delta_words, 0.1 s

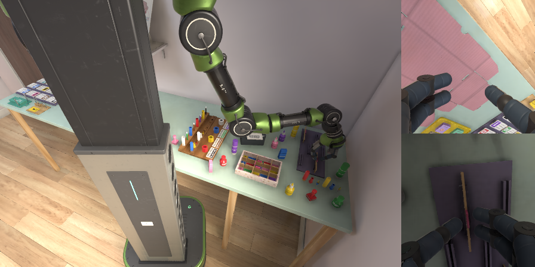R 536 735 643, -10 99 4, -91 -11 41, 12, tips 0 -16 145, 12 14 147, -12 14 147. L -652 597 945, -22 96 17, -95 -17 -28, 39, tips 0 29 145, 12 -27 146, -12 -27 146. Base. Camera 792, -1 67 74, 100 1 0

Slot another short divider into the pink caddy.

R down 16 open 1t500501500i500500500m500500500 L right 0 open 1t500500500i500500500m500500500 B500500500
